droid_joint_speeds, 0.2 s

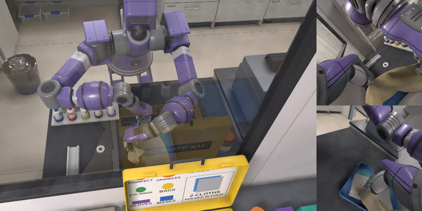R joints 112 49 -78 127 90 -69 -6, 394 -61 137, -2 -14 -99, 13 98 -14, 0, tips 14 38 125, 17 51 125, 3 47 125, -13 47 121. L joints 101 1 -51 65 88 -85 -52, 530 -136 162, -2 -14 -99, 28 95 -14, 0, tips 16 -40 125, 22 -52 126, 3 -45 124, -12 -47 122. Torso joints 340. Base. Camera 1152 -252 1169, -61 22 -76, 28 96 5

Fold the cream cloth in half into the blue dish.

[0.00, 0.00, 0.00, 0.00, 0.00, 0.00, 0.00, 1.00, 0.000, 0.000, 0.000, 0.000, 0.000, 0.000, 0.000, 0.000, 0.000, 0.000, 0.000, 0.000, 0.00, 0.00, 0.00, 0.00, 0.00, 0.00, 0.00, 1.00, 0.000, 0.000, 0.000, 0.000, 0.000, 0.000, 0.000, 0.000, 0.000, 0.000, 0.000, 0.000, 0.000, 0.000, 0.000, 0.00]
